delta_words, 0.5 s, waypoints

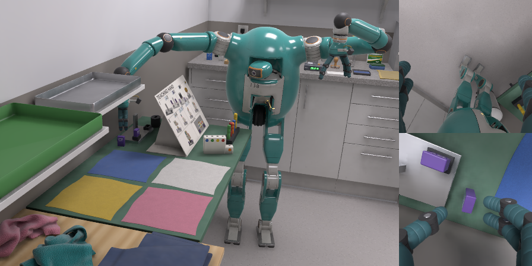R -326 676 1819, 0 100 0, 16 0 -99, 43, tips 0 -31 145, 12 30 147, -12 30 146. L 617 421 1857, 0 100 0, -91 0 -41, 126, tips 0 75 145, 12 -74 147, -12 -74 147. Base. Camera 776, 1 36 93, 100 -3 0

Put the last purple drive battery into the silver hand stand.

R left 10 down 11 near 8 cw 17 open 1t500500500i500500500m500500500 L right 0 B500500500
